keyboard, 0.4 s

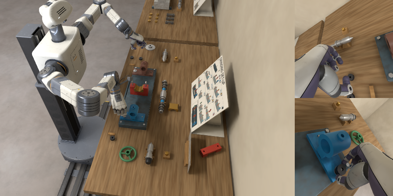R -145 1078 871, 0 100 0, 39 0 -92, 16, tips 15 25 124, 15 68 126, 7 43 74, -10 40 66, -21 39 60. L -63 1014 1408, 0 100 -1, -98 0 -21, 19, tips 17 -23 107, 17 -71 108, 6 -43 75, -10 -40 66, -21 -39 59. Base. Camera 1145, 0 74 68, 100 0 0

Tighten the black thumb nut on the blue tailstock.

R> x16 thumb 3 23 -8 index 4 -24 -8 middle 0 0 -3 ring 0 0 -3 little 0 0 -1
